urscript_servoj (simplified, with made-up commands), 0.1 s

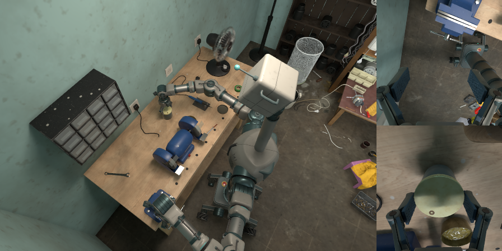R joints 94 31 -97 54 -85 86 -135, 644 -295 81, 0 0 -100, -39 -92 0, 78. L joints 7 117 17 111 123 -99 27, 337 421 322, 0 0 -100, 0 -100 0, 96. Torso joints 367. Base. Camera 148 574 1472, 19 -48 -86, -95 -29 -4
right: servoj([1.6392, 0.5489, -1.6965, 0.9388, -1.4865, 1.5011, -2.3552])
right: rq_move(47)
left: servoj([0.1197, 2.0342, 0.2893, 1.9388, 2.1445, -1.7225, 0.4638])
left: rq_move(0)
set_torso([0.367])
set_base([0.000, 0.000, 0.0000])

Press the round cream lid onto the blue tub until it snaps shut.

right: servoj([1.6369, 0.5480, -1.6971, 0.9355, -1.4866, 1.5007, -2.3581])
right: rq_move(0)
left: servoj([0.1186, 2.0346, 0.2895, 1.9386, 2.1445, -1.7219, 0.4638])
set_base([0.000, 0.000, 0.0001])
